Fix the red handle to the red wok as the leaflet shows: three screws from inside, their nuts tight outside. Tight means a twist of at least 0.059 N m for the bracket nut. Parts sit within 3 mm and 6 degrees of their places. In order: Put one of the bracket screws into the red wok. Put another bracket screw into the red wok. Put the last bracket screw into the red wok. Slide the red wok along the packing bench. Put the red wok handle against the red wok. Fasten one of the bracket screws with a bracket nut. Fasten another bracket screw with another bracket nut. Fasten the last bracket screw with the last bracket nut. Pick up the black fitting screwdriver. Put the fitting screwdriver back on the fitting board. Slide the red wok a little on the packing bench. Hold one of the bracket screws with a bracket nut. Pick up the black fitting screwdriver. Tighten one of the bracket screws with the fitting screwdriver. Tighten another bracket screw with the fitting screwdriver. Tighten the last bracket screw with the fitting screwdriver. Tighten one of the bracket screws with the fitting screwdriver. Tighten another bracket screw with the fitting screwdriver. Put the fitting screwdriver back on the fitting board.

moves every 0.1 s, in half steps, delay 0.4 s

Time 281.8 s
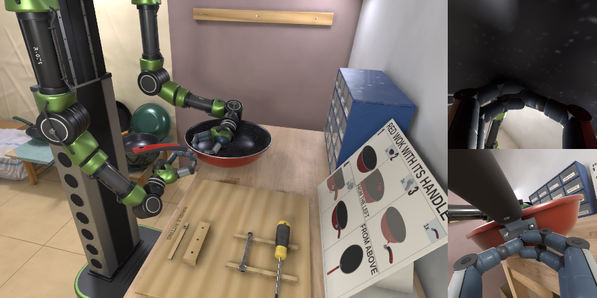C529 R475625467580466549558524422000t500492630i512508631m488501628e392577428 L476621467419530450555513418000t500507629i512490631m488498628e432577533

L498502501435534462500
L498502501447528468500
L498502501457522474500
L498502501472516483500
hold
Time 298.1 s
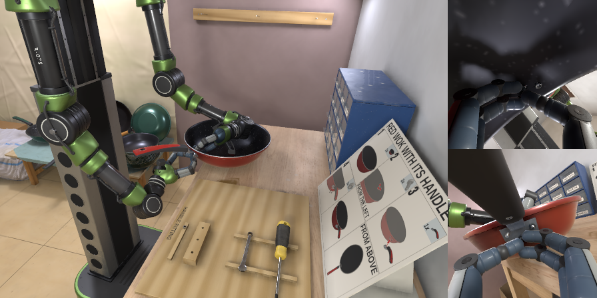C529 R475625466580466549558524422000t500493630i512509631m488501628e392577428 L476622468416535458507431428000t500507629i512491631m488497628e447576528

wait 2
L497500499t500496498i500507497
L497502499t500499499i500502499m500501500
Lt500501500i500499500m500499500
L499502498503500501500t500503500i500497500m500497500
L500500500513492509500t500504500i500496500m500496500
L500498500530484521500i500495501m500496500
L501496502554470534500
L500494500574460547500t500501500i500497501
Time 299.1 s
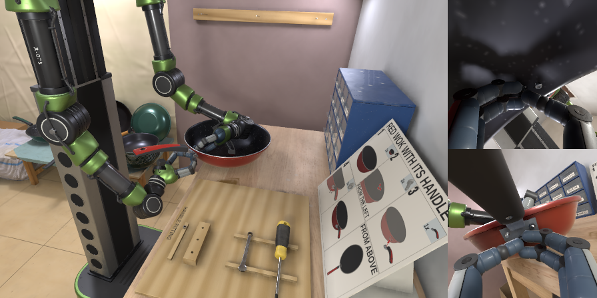C529 R475625466580466549558524422000t500493630i512509631m488501628e392577428 L476622468416535458507431428000t500508628i512491630m488497628e447576528

L500494500584454555500t500501500m500498500
L501496497588450558500i500501500m500497502
L503498496590448559500t500501501i500502500m500496502
L502498495590448559500t500501501
L502498495590448559500
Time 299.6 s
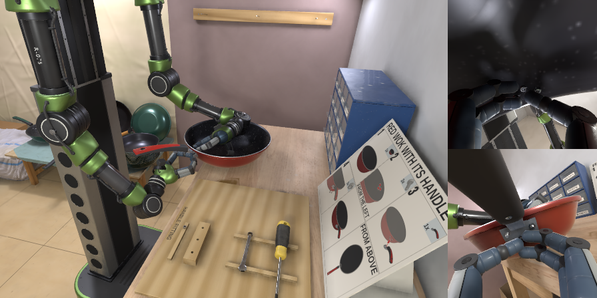C529 R475625467580466549558524422000t500493630i512509631m488501628e392577428 L476621468417532455531460414005t500511629i512486631m488493628e442577530

L503500496590450559500
L503500496592450558500
L503500496592450558500
L503502496594450557500
L503502496594450557500
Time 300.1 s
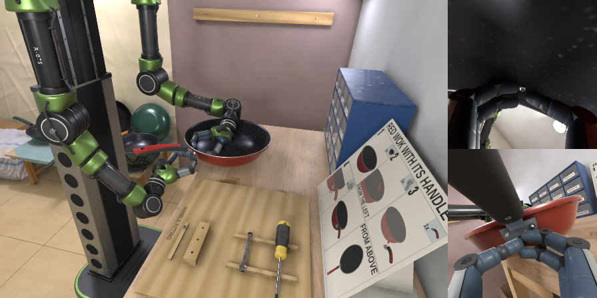C529 R475625467580466549558524422000t500493630i512508631m488501628e392577428 L477621467421530447560526425007t500513629i512487631m488489630e430577533

L502504499594450557500
L502504499594450557500i500499500
L500504500588454553500
L499504498576460548500
L499502498552474530500
